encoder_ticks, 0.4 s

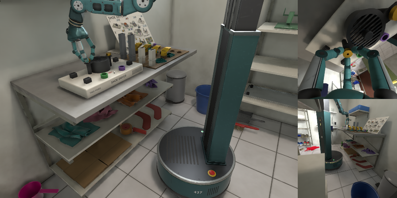R joints -13 42 54 -12 -71 -154, 606 114 930, -21 4 -98, -96 19 21, 25, tips 0 -20 153, 18 10 153, -19 11 153. Torso joints 770. Base. Camera 204 947 1199, 10 -86 -50, -99 -10 -2
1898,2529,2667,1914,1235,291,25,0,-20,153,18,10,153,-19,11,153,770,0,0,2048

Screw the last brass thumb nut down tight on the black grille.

1886,2571,2583,1738,1048,904,6,0,-6,146,1,1,143,-2,1,143,770,0,0,2048
